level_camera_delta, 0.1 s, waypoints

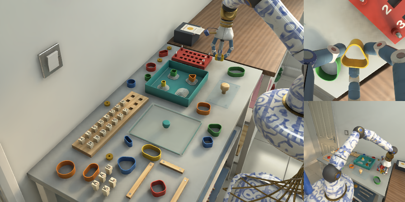R 346 801 1326, -6 98 -17, 33 18 93, 31, tips 0 -23 146, 21 12 147, -20 11 147. Base. Camera 864, 1 64 77, 100 -2 0

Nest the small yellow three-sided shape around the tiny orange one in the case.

R448480449499436499485t500503499i495498498m505497498 B501500501
